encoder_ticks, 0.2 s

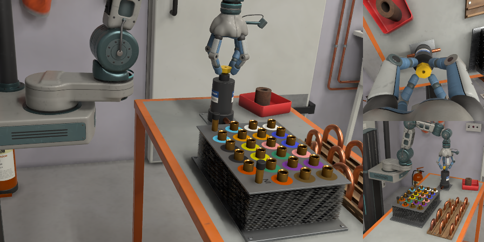R joints 10 -14 4 106 0 69 153, 560 0 175, 0 0 -100, -85 -53 0, 43, tips 0 -32 157, 31 0 157, 0 31 157, -31 0 157. Torso joints 594. Base. Camera 44 -1222 531, 28 88 -38, 96 -28 6
2157,1884,2099,3256,2050,2835,3783,43,0,-32,157,31,0,157,0,31,157,-31,0,157,594,0,0,2048

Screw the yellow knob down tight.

2198,1825,2106,3248,2048,2836,3474,47,0,-33,157,33,0,157,0,32,157,-33,0,157,594,0,0,2048
